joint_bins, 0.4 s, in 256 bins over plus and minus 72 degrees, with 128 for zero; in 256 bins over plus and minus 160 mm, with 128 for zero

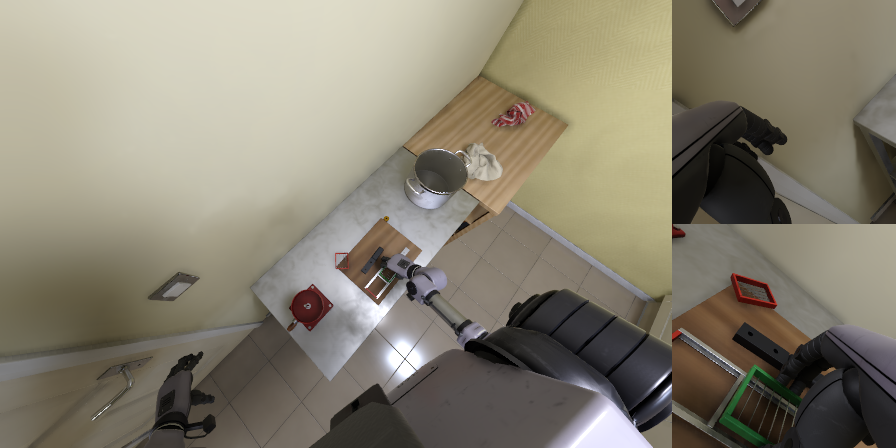R joints -33 12 92 36 -23 -34, 223 -311 46, 3 1 -100, 96 27 4, 53, tips 14 11 124, 23 78 125, 5 79 125, -12 43 56, -28 40 51. L joints -55 48 131 -3 -40 51, 255 371 280, 0 0 -100, -100 0 0, 96, tips 15 12 123, 26 -105 124, 5 -106 125, -16 -106 122, -40 -102 103. Torso joints 778. Base. Head -32 69. Camera 208 -30 1006, 31 -19 -93, -53 -85 0

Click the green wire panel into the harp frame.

129 128 127 129 128 127 100 129 128 128 128 129 129 128 129 129 128 128 128 128 128 128 128 128 128 128 128 128 255 128 128 128 128 128 128 128 128 128 128 128 128 128 128 128 128 128 128 128 128 128
